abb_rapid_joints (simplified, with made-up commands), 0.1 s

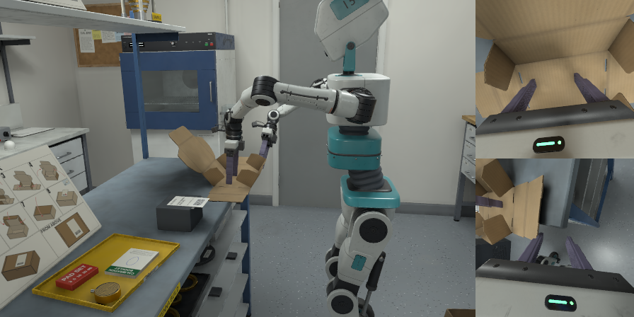R joints 90 73 -117 102 123 -42 8, 443 -269 869, 18 58 -80, 0 -81 -59, 60. L joints 103 8 -122 77 107 -63 62, 524 37 896, 7 0 -100, 0 -100 0, 100. Torso joints 393. Base. Camera 190 1562 1400, 19 -95 -26, -98 -19 -3
T_ROB_R: MoveAbsJ [90.5,73.4,-117.3,101.7,122.8,-41.6,8.5], v10, fine, tool0;
T_ROB_R: g_MoveTo 59.7;
T_ROB_L: MoveAbsJ [102.6,7.9,-122.0,76.6,107.0,-62.6,62.0], v10, fine, tool0;
T_ROB_L: g_MoveTo 100.0;
Set_torso [393.2];
Set_base [0.0,0.0,0.0];

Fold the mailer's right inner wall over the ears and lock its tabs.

T_ROB_R: MoveAbsJ [92.3,74.4,-114.7,103.3,124.7,-44.5,10.1], v200, fine, tool0;
T_ROB_R: g_MoveTo 60.3;
T_ROB_L: MoveAbsJ [101.7,7.6,-122.6,76.2,106.5,-61.8,62.5], v60, fine, tool0;
T_ROB_L: g_MoveTo 100.1;
Set_base [-0.1,0.1,0.0];
